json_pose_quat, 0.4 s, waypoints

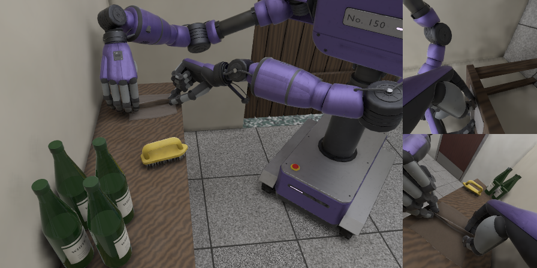R 814 -683 25, 0 1 -100, 62 79 1, 21, tips 28 63 214, 36 108 218, 7 114 218, -22 112 213, -49 116 191. L 681 -582 19, 67 -48 -56, 57 82 -3, 0, tips 27 -70 215, 29 -96 217, 12 -78 109, -17 -75 98, -39 -73 89. Camera 1427 183 748, -58 -48 -66, -63 77 0
{"right": {"position": [0.814, -0.683, 0.025], "rotation": [0.002, -0.327, -0.945, -0.007], "gripper": 0.021, "thumb": [0.028, 0.063, 0.214], "index": [0.036, 0.108, 0.218], "middle": [0.007, 0.114, 0.218], "ring": [-0.022, 0.112, 0.213], "little": [-0.049, 0.116, 0.191]}, "left": {"position": [0.681, -0.582, 0.019], "rotation": [0.444, 0.256, 0.845, -0.151], "gripper": 0.000, "thumb": [0.027, -0.070, 0.215], "index": [0.029, -0.096, 0.217], "middle": [0.012, -0.078, 0.109], "ring": [-0.017, -0.075, 0.098], "little": [-0.039, -0.073, 0.089]}}

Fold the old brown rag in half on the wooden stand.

{"right": {"position": [0.814, -0.683, 0.023], "rotation": [0.004, -0.327, -0.945, -0.013], "gripper": 0.024, "thumb": [0.026, 0.056, 0.217], "index": [0.036, 0.108, 0.219], "middle": [0.007, 0.112, 0.219], "ring": [-0.022, 0.107, 0.213], "little": [-0.048, 0.110, 0.191]}, "left": {"position": [0.683, -0.581, 0.016], "rotation": [0.444, 0.256, 0.846, -0.149], "thumb": [0.028, -0.077, 0.213], "index": [0.030, -0.087, 0.214], "middle": [0.012, -0.079, 0.109], "ring": [-0.017, -0.075, 0.097], "little": [-0.038, -0.073, 0.089]}}
